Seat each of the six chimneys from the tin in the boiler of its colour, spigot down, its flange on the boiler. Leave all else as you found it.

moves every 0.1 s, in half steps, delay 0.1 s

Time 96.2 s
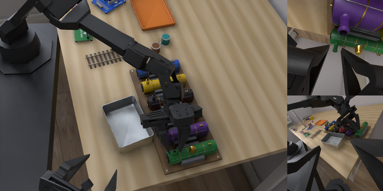C557 R484671316541537583589502455066 L528696333516575436598496520026

L482380509494474500500
L469366516493460504500
L455376526492444508500
L445392535492434508500
L433410542491426504500
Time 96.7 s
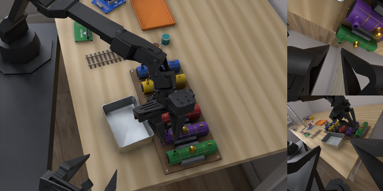C557 R484671316541537583589502455066 L522686337526578443587506549026

L424422549493424496500
L417430553495432487500
L414434551498442478500
L416436551503454472500
L422440549506460469500
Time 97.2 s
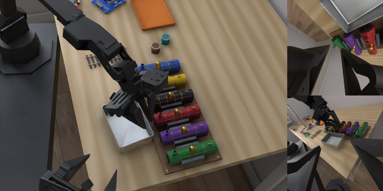C557 R484671316541537583589502455066 L508681347551578463554505584026

L433444544505468472500
L448450538504476476500
L464458528502484483500
L478462518499492490500
L488466509
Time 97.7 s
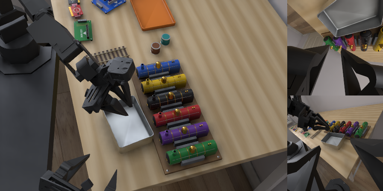C557 R484671316541537583589502455066 L498678353564573477539495592026

hold
hold
hold
hold
hold
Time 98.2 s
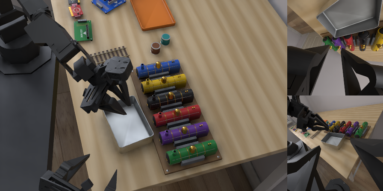C557 R484671316541537583589502455066 L498679354564574478538495592026

hold
hold
hold
hold
hold
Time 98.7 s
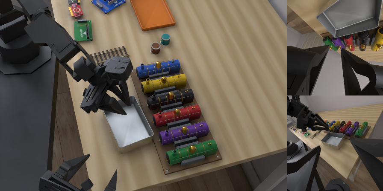C557 R484671316541537583589502455066 L498679354564574478538495592026

done
